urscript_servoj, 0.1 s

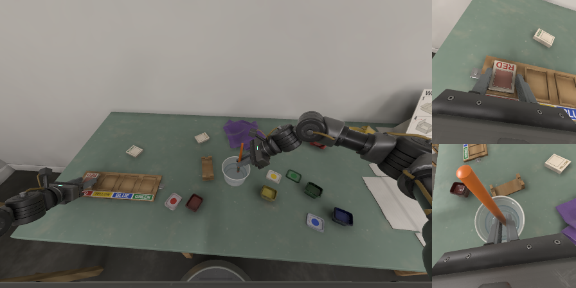R joints 69 39 -81 101 -51 3 60, 518 -98 95, 5 67 -74, 100 -7 0, 10. L joints 70 84 -126 105 17 -17 -95, 473 542 30, 78 -6 -62, -8 -100 0, 51. Torso joints 767. Base. Head 0 48. Camera 129 -2 641, 67 0 -74, 0 -100 0
servoj([1.1970, 0.6830, -1.4132, 1.7681, -0.8907, 0.0574, 1.0479]) # right
rq_move(231) # right
servoj([1.2258, 1.4631, -2.1914, 1.8369, 0.3042, -0.2972, -1.6626]) # left
rq_move(137) # left
set_torso([0.767])
set_base([0.000, 0.000, 0.0000])
set_head([-0.0004, 0.8387])

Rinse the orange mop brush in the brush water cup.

servoj([1.1931, 0.6196, -1.4101, 1.7772, -0.8932, -0.0012, 1.0938]) # right
rq_move(255) # right
servoj([1.2264, 1.4668, -2.1913, 1.8430, 0.3064, -0.2991, -1.6667]) # left
rq_move(159) # left
set_base([0.000, 0.000, 0.0006])
